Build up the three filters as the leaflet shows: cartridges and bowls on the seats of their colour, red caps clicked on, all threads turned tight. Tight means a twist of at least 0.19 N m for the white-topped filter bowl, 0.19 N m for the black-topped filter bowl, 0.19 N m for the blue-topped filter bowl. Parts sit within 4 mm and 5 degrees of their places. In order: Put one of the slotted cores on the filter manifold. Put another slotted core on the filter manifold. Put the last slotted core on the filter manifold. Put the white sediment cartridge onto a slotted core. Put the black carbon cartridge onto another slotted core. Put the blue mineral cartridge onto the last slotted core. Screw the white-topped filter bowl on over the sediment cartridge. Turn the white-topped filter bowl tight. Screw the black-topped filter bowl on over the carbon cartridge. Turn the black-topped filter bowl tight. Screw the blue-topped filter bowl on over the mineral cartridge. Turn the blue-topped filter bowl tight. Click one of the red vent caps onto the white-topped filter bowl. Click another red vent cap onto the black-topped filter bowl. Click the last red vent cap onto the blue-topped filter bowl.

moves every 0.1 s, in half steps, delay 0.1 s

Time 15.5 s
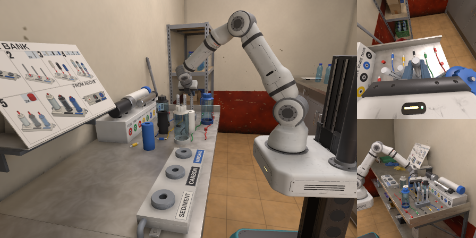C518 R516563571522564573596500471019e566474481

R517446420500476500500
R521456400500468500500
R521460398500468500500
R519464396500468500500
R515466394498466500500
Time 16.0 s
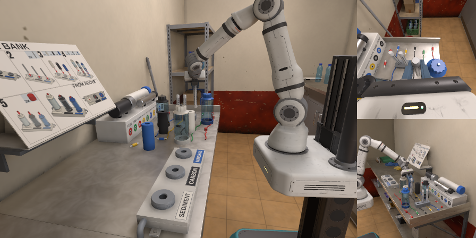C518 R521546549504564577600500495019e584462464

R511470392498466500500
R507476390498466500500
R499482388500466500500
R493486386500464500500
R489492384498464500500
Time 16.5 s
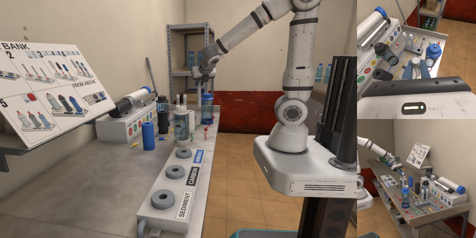C518 R523540519480564575596500526019e609458449

R485496384498464498500
R477502384498466498500
R471508384498466500500
R469512386498466500500
R467514386498466500500
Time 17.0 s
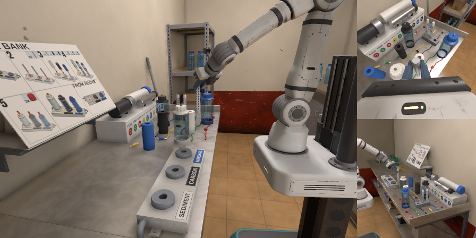C518 R517540488458564564583500555019e624459448

R465514384498466500500
R463516384500466500500
R465518384500466500500
R465518384498466500500
R465516384498466500500
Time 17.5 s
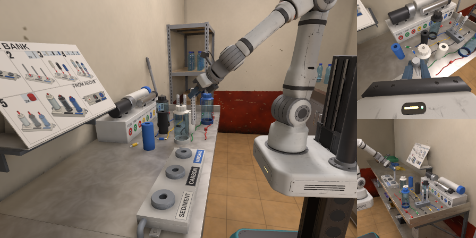C518 R509544458441564549563499578019e621458452

R465516382498466500500
R465516382498466500500
R465516382500466500500
R465516382500466500500
R465516380498466500500
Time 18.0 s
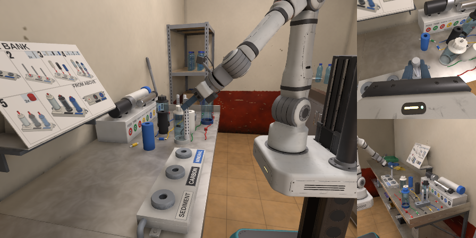C518 R501548427429564529537499593019e611458449

R467516380498466500500
R467516380498466500500
R467516380498466500500
R469516380500466500500
R469516380500466500500
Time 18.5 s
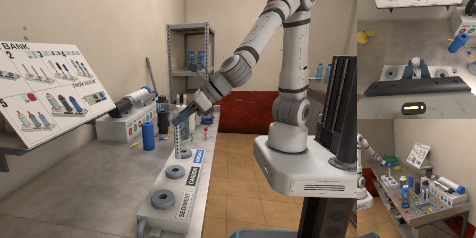C518 R493552396424565506508500600019e598459440

R469516380498466500500
R471516386498466500500
R475514396498470500500
R479512420500476500500
R486508446500484500500
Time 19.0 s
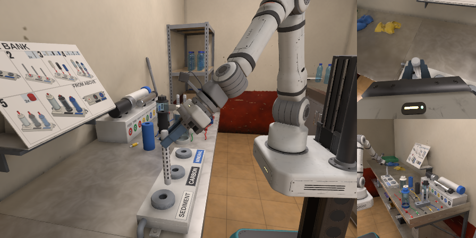C518 R486555370425565486481500598019e587462428

R492504472
hold
hold
hold
hold
R500508500
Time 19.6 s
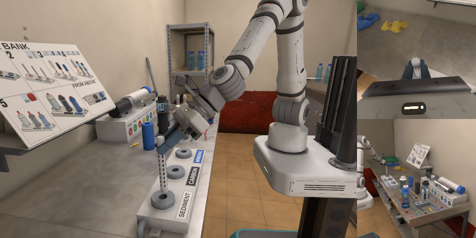C518 R485556362426565481475500597019e584464424

R500518500
R500524500
R500526502
R500526502
R502532500500498500500
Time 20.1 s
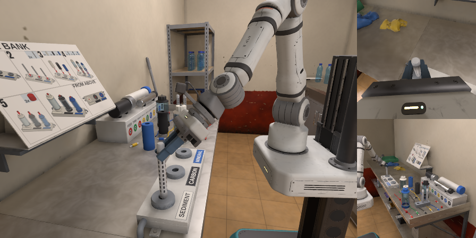C518 R484561362425564481475500597019e582465423

R504532500
R502522500
R502512500
hold
hold
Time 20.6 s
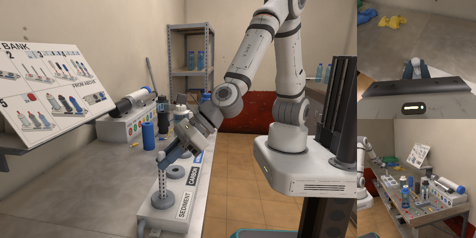C518 R485567362426564480474499597018e579467420

hold
R502500500498500498515
hold
hold
R502500500500500498500
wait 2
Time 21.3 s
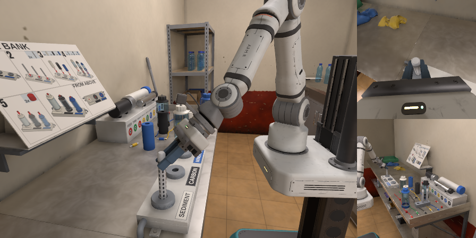C518 R484567362426564480474500597019e579467420

hold
hold
hold
hold
hold
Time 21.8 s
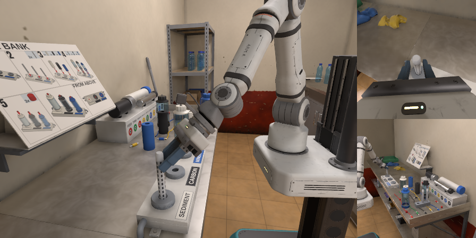C518 R485567362426564480474500597033e579467420

hold
hold
hold
R516486504
R532472512
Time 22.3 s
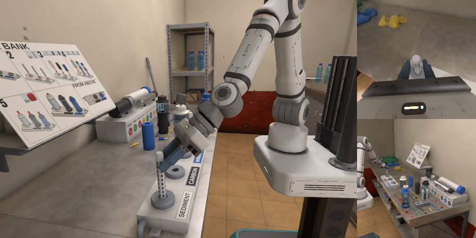C518 R485567362426564480474500597033e579467420

R542458534
R542458558500500498500
R529466582500502496500
R515476600
R507482608500502498500
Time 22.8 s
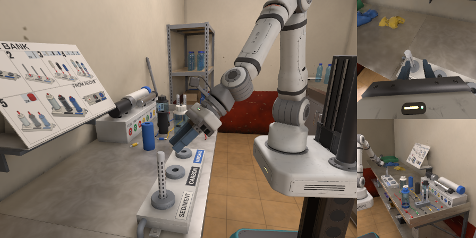C518 R493559371426565480474500597033e591461432

R505482610500504498500
R505480608500506498500
R505482608500508500500
R507482608498510502500
R507482610498512502500
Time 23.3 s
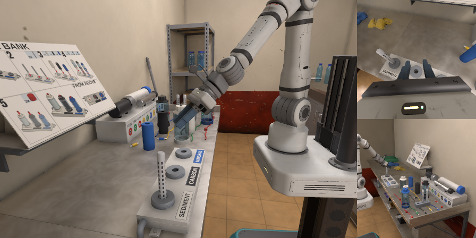C518 R495553400427566482477501597033e605458446

R505480610500512502500
R505480610500512502500
R505482610500514502500
R505482610502516504500
R503484610502516502500
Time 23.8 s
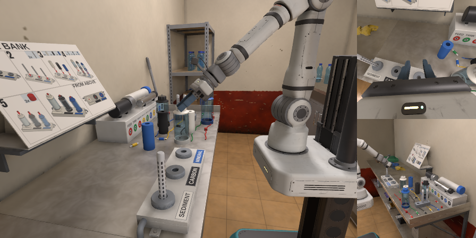C518 R497547432424564489488503599033e618458450

R505486610502516502500
R505490612502516500500
R505492612502516500500
R505496614502516500500
R505498614502516498500
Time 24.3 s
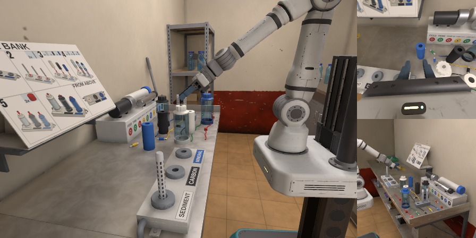C518 R499544462422563501502501600033e622458446

R505502612500516498500
R507504612500514498500
R507508612500512496500
R507510612500510496500
R505512610500510496500
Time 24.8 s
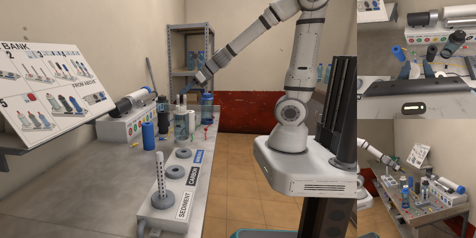C518 R501545492424564510514501599033e614458446

R505514610500508496500
R507514610498506496500
R507514610498506498500
R507514608
R505514608500502500500
